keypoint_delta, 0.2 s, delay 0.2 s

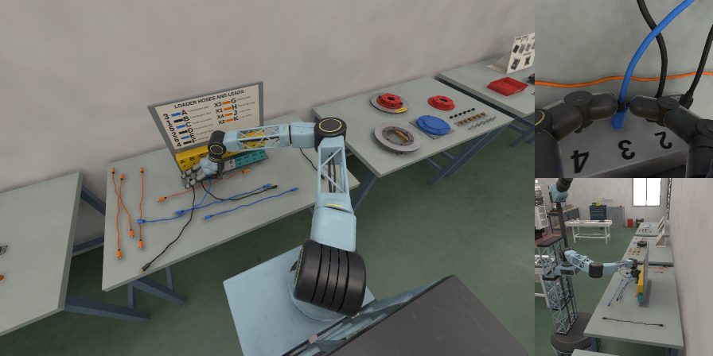R -313 856 677, -36 93 2, -83 -31 -46, 11, tips 0 -19 158, 30 119 162, 0 16 159, -30 122 159. Base. Camera 913, 0 78 62, 100 0 0

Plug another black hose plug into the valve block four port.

R518475488506503500497500496t500499500i500505495m500503500r500503498 B500500500
